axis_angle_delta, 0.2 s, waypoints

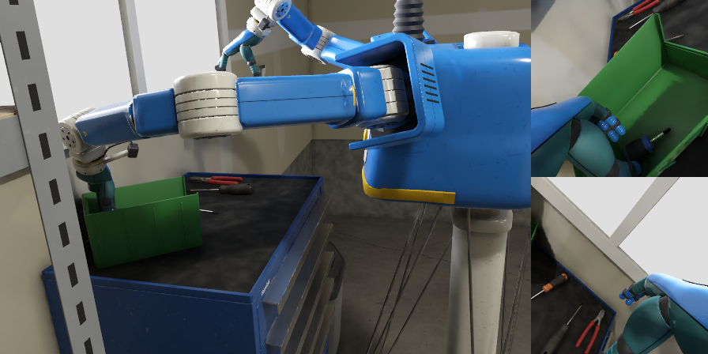R 498 -110 319, 0 0 -100, 100 0 0, 96, tips 15 -12 123, 21 106 124, 4 106 125. L 641 329 77, -17 22 -96, -59 76 28, 43, tips 15 -18 124, 21 -76 125, 4 -75 125. Camera -3 1090 461, 33 -89 -31, -94 -33 -7

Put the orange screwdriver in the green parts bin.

right position: 0.0 0.0 0.0; rotation: 0.47 -0.88 0.00 0.1
left position: 0.0 -0.2 5.7; rotation: -0.75 0.14 -0.64 0.4; gripper: 4.2; thumb: 0.0 0.0 0.0; index: 0.0 0.0 0.0; middle: 0.0 0.0 0.0
